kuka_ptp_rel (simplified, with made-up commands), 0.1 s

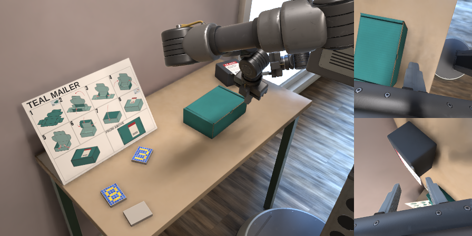R joints 14 50 -73 90 30 2 158, 495 -283 99, 83 46 -30, -41 16 -90, 54. L joints 69 18 -108 124 -60 -43 91, 342 44 164, 16 -32 -93, -98 4 -18, 0. Torso joints 924. Camera -104 973 875, 51 -60 -62, -76 -65 0

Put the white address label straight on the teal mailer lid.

R: PTP_REL {A1 0.46, A2 -0.70, A3 0.18, A4 -0.81, A5 -0.53, A6 0.01, A7 0.08}
